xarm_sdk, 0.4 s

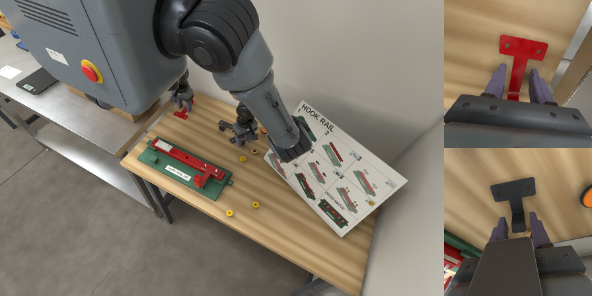R 332 -188 36, 0 0 -100, 86 -50 0, 42. L 390 170 20, 0 0 -100, -3 100 0, 42. Base. Camera -300 -445 917, 51 30 -81, 50 -87 -1
right.set_servo_cartesian([332.0, -188.3, 35.6, -179.9, -0.1, 59.8])
right.set_gripper_position(378)
left.set_servo_cartesian([389.9, 169.7, 20.3, 179.8, -0.2, -178.5])
left.set_gripper_position(383)
base.move(0.0, 0.0, 0.0)

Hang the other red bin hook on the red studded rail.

left.set_servo_cartesian([390.3, 169.4, 11.8, 179.8, 0.0, -178.5])
